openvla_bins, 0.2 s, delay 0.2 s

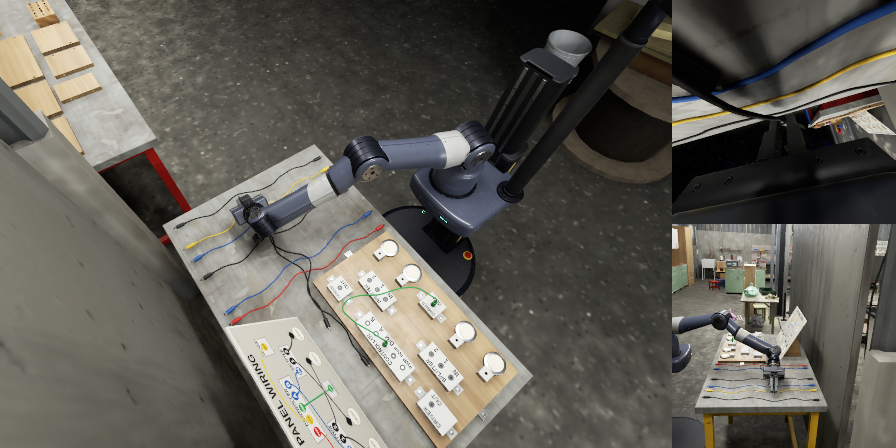R -317 -77 1160, -49 -33 81, -82 48 -31, 11. Base. Camera 1008, 3 -50 -87

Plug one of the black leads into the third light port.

149 120 107 132 127 129 0 128 128 128
